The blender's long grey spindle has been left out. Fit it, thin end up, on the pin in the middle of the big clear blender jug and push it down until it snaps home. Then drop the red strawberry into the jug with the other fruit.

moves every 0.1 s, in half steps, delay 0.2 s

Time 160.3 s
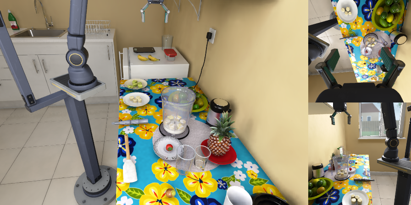C533 R502535477499600503600500502096e435488445

hold
R501508496510502497500
R503518489525504491500
R503532481540508485500
R503546474551512480500
R502552470554516479500
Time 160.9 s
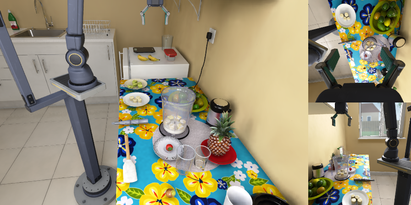C533 R502537476503599512600497501096e431487444

R501556467553518480500
R499562465547520483500
R496566462543518489500
R494568460540516494500
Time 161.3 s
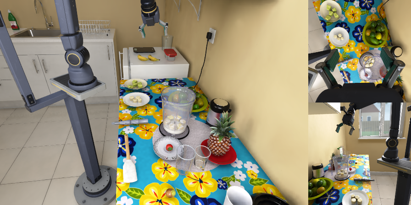C533 R503550469523583551597484483096e417486441

R491574459538516496500
R488580456537514498500
R485584452537512498500
R478590450537510498500
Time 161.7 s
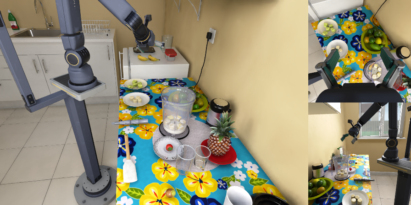C533 R501566460535563570593487466096e422486439

R474596449539512498500
R469598446536514496500
R463598446534514495500
R457600449531516494500
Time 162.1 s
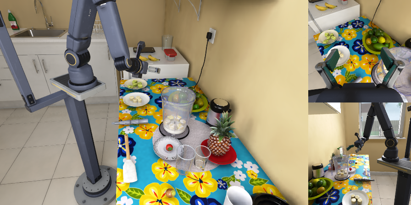C533 R495586449544539581589497454096e448493427

R454600450529518492500e573656369
R449598449527520491500
R446598452522522490500
R443598455520524489500
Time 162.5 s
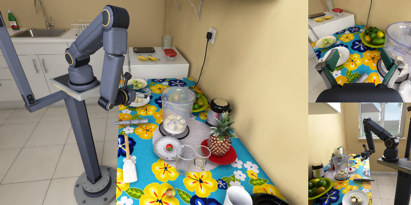C533 R487605439555518582583503444096e470522398

R437596457516526490500
R430592463512530491500e399644417
R426588470506534492500e374632432
R416580481499542498500e350612449
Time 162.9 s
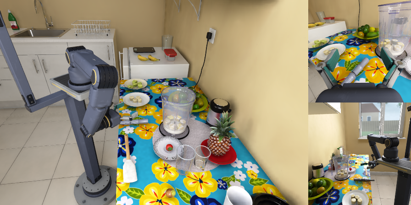C533 R474627428571499571571506430096e463560374

R403568495492552508500e341596470
R404548513485554521500e359572490
R414528527482550534500e381546503
R433514528485540535500e415532508
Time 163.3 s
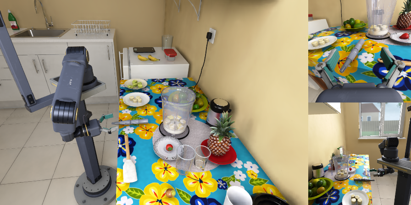C533 R452646425592499539539504408096e430586363

R452506521489526530500e451524511
R474504511493514519500
R490502503
R498500501501500502500
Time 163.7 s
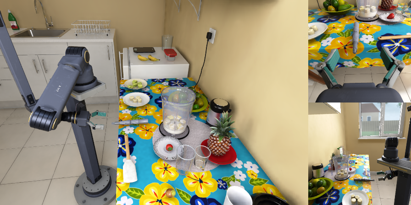C533 R439649430597523512512500401096e410595365

hold
R502500499500500500460
R509506504501500496460
R520516511503498487460
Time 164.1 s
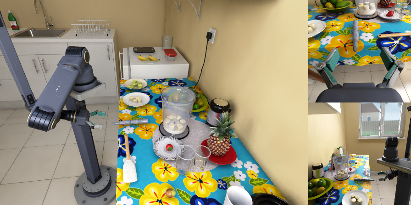C533 R439649430596525510511500401096e408596366

R531526516503498481500
R543532520502498477500
R543528520501498481460
R533520514501498489460
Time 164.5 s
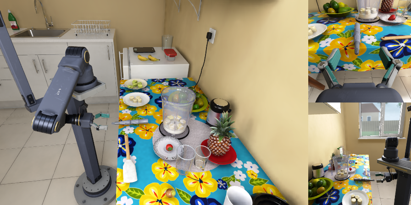C533 R443652433598516512512500401092e409601368

R527512507501498496460
R522508504500500500460
R513504503
R506500500
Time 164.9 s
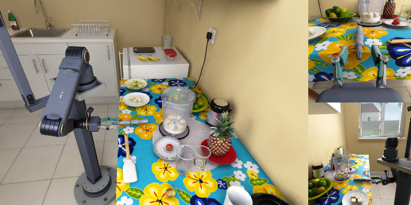C533 R452657436599505513513500401053e411608371

R502500499
R500500500500500500470
hold
hold
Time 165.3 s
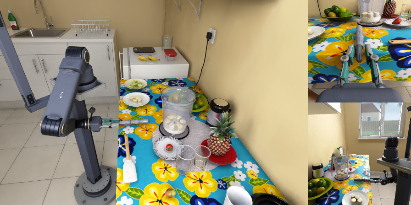C533 R453657436599505513513500401026e411608372

hold
hold
hold
hold
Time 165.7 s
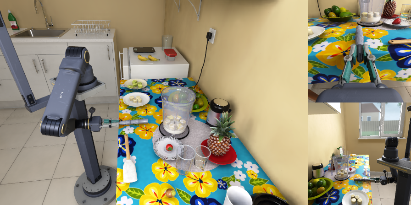C533 R453657436599505513513500401015e411608372

hold
R500494500501486498500
R500484500500472494500e551468480
R504474499499458490500
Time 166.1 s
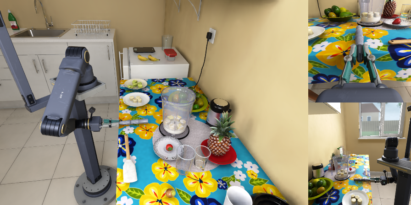C533 R453657436599505514514500401015e411608372

R514468496500446485500
R538462486495440483500
R560454478490440484500
R574434476480448487500e622368509
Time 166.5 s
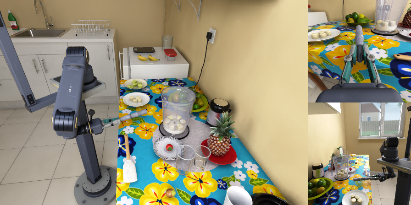C533 R455651435588497548548497412015e426598367

R580414481472460487500e606344524
R575400488465472486500e576328536
R568394492461482486500e546322550
R562390494459488484500
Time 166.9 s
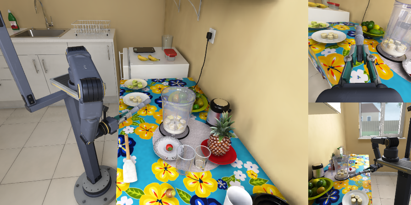C533 R472635430564503577575477439015e453568368

R559386495456490481500
R555384496455492479500
R554382494455494477500
R552382492454492475500
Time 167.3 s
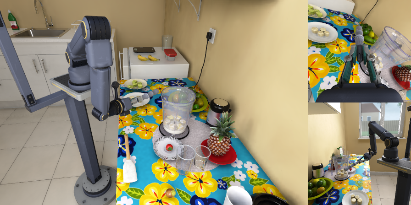C533 R484614429557521579578454457015e459527383

R553382488450492474500
R554386484445492473500
R554392477443490474500
R555410473441486481500
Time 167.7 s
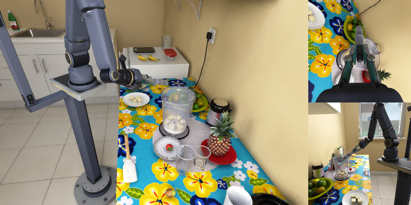C533 R495588427556542571570430485015e444496411

R556432470437484490500
R555460475437480498500
R555486481439476504500
R557512495443472513500
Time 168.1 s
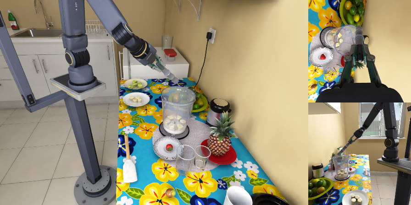C533 R507568422555564553560425528015e430487430

R556534510447468520500
R555552520451466526500
R552562525454468529500
R544558525459474525500
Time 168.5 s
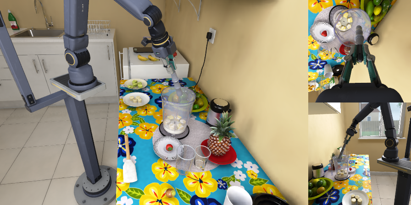C533 R520570420538588530555453569015e436488431

R533550522466480521500
R523538517476486517500
R516526512482490511500
R508514506491494505500
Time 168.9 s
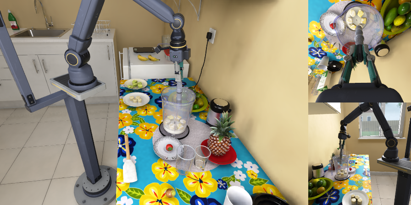C533 R530583426513599504544491590015e454495433

hold
R500500500500500500500
R500500500
R500504500
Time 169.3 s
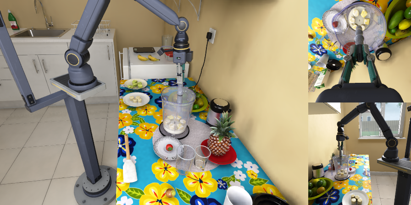C533 R532586427509600498541498591015e459498435

R499522502501500502500
R496542507502500506500
R494556510502500506500
R496560509501500504500
R497552505
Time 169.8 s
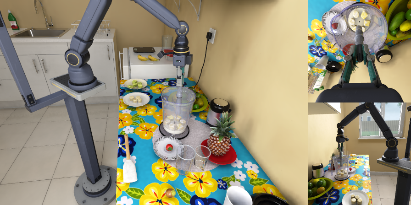C533 R532590428507600498541498591015e462499435

R499542502
R500534500
R502530499
R500528500
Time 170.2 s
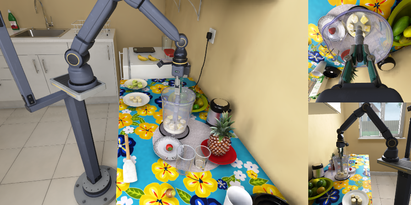C533 R531602429505600499541499591015e467503435

R500528500
R500528500
R499524498
R500520500
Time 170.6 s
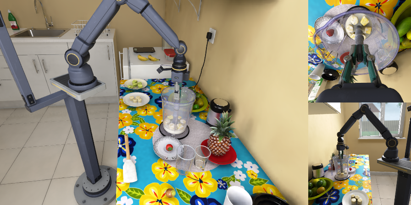C533 R531609429505600499541499591015e470506435

R500516500
hold
hold
hold
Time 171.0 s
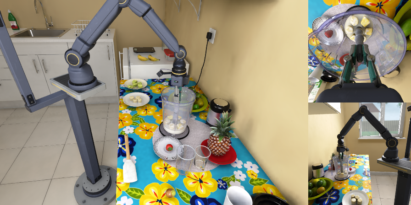C533 R531613429506600499541499591015e472507435

R498512501501500502519
R498514501
R498516501
R498518501
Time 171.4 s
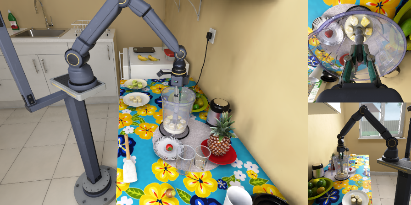C533 R531613429506600499541499591015e472507434

R500514500
R500512500
R500512500
R500504500500500500523
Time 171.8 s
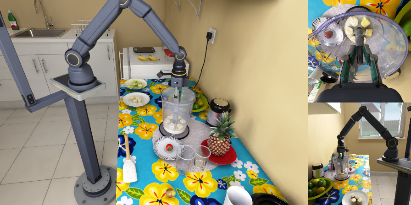C533 R531614429505600499541499591023e473508434

R501472502501500496500
R501434498500500492500
R503406495501500487500
R501396489499502482500
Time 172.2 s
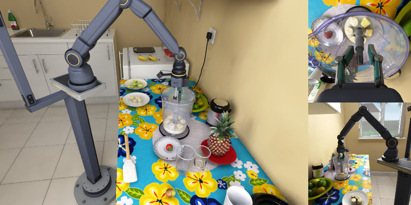C533 R531614429505600499541499591041e471507434

R505402464497506474500
R507420434497510466500
R500466407493514467500
R493512390491516473500
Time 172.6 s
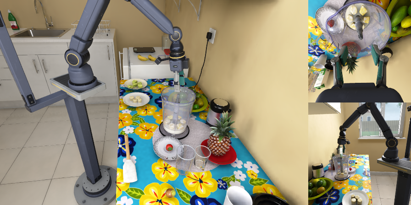C533 R532591425521598498542493590058e457496434

R484548393491518482500
R476572403491520488500
R469588421492520494500
R466602441495518497500
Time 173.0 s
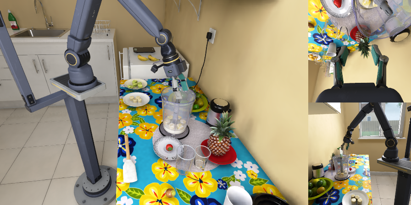C533 R530591403539591488551489586058e451494429

R466612466496514499500
R465616486498510501500
R468608504500506500500
R475594515502504499500
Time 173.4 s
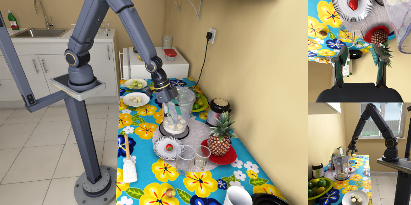C533 R523613390540589479561491579058e461502421

R481570515502504499500
R487546512
R493522506
hold
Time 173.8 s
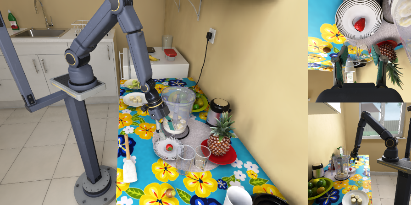C533 R518633392540589478564490576058e472513416

R501500502
hold
R502504499500500500496
R506526498
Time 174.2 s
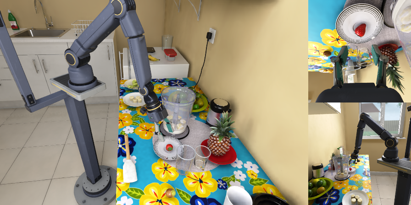C533 R517636392540589478564490576058e474514415

R512550497
R517566495
R517568495
R514554496
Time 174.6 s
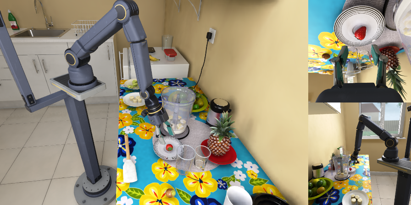C533 R518640392540589478564490576057e477519414

R507536496
R503518497
hold
hold
